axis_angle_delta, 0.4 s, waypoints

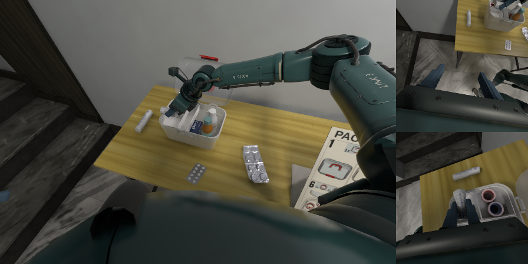R 576 -80 890, 33 52 -79, 78 -62 -8, 20. L 377 350 988, 45 -45 -77, -71 -71 1, 80. Base. Head -19 51. Camera 101 -25 1348, 59 -21 -78, -33 -94 0

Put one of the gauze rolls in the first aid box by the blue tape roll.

right position: -0.1 -0.3 -1.4; rotation: 0.08 -0.85 -0.51 0.2; gripper: 1.9
left position: 0.0 -0.1 0.0; rotation: -0.08 -0.03 -1.00 0.4
base: 0.0 0.0 0.0
head: 0.8 0.0
